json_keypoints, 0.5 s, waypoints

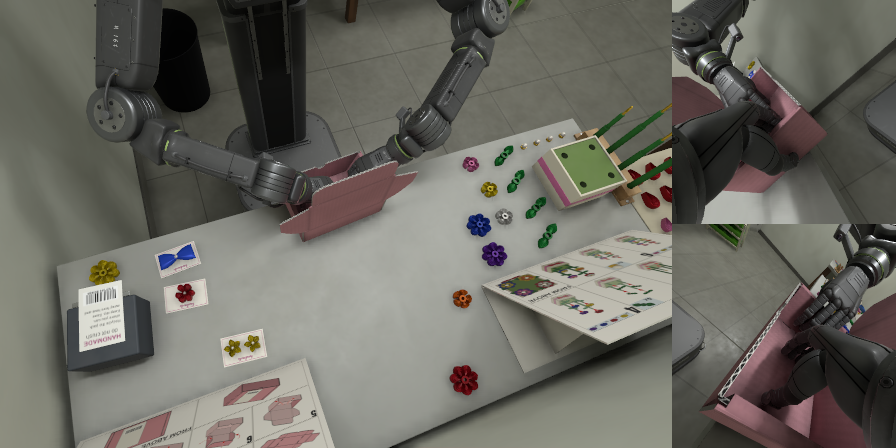R 447 -34 795, 0 0 -100, -6 100 0, 59, tips 13 4 105, 17 75 105, 3 76 105, -11 77 102, -23 77 91. L 434 84 809, 0 -5 -100, 1 100 -5, 27, tips 13 -24 103, 18 -63 105, 4 -63 105, -10 -73 102, -23 -61 92. Base. Camera 794 -175 1584, -32 19 -93, 34 94 7
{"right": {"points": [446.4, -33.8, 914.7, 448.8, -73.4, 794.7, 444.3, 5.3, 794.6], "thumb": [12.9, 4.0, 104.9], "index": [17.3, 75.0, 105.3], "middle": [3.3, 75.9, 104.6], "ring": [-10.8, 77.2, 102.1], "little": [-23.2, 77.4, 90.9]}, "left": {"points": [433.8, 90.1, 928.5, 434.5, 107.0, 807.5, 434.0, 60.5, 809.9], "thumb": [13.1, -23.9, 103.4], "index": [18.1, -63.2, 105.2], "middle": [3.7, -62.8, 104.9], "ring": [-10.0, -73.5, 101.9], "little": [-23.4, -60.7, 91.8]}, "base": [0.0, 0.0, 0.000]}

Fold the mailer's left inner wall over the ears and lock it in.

{"right": {"points": [446.0, -34.0, 913.7, 448.5, -73.7, 793.7, 444.1, 6.1, 793.8], "thumb": [12.9, 4.0, 104.2], "index": [17.2, 75.5, 105.3], "middle": [3.1, 75.7, 105.2], "ring": [-10.7, 77.4, 102.1], "little": [-23.4, 77.7, 90.7]}, "left": {"points": [433.4, 90.4, 928.4, 434.1, 97.4, 807.8, 433.8, 70.5, 809.3], "thumb": [14.1, -37.4, 100.3], "index": [17.0, -54.1, 104.1], "middle": [3.7, -57.8, 104.0], "ring": [-10.0, -70.1, 101.9], "little": [-23.4, -58.1, 91.8]}, "base": [0.1, -0.2, 0.000]}
